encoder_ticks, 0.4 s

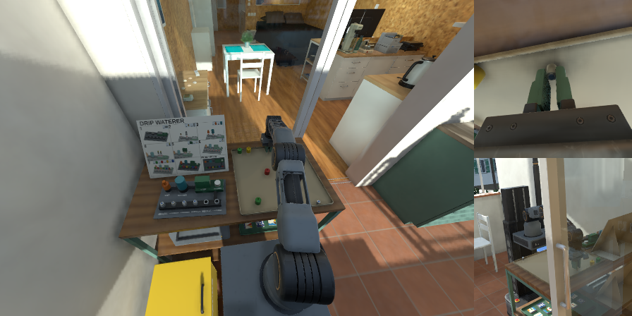R joints 10 70 41 0 69 -10, 684 -116 34, 0 0 -100, 0 -100 0, 12. Torso joints 486. Base. Head -7 47. Camera 20 156 693, 68 -8 -73, -12 -99 0
2167,2839,2513,2047,2837,1931,12,486,0,0,2048,1968,2582

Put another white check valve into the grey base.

2116,2652,2818,2047,2719,1990,0,486,0,0,2048,1968,2582
